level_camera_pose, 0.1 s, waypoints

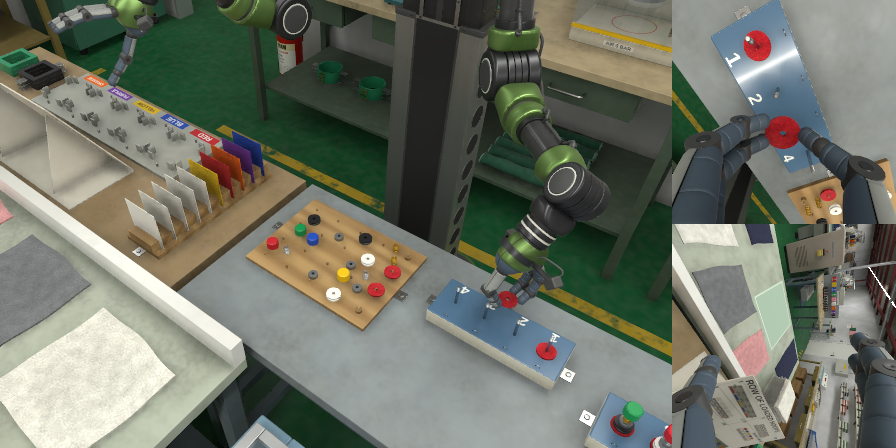R -480 495 993, -71 44 -55, -35 -90 -27, 126, tips 0 -75 146, 12 74 147, -12 74 147. L 299 791 631, 0 100 0, -93 0 -37, 28, tips 0 23 145, 12 -22 147, -12 -22 146. Base. Camera 897, -1 69 72, 100 1 0
R380624498429544445465410473126t500500500i500500500m500500500 L575698408500600500407500463028t500500500i500500500m500500500 B500500500

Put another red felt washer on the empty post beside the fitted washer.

L579699403500600499408500460013t500496499i500505499m500503499
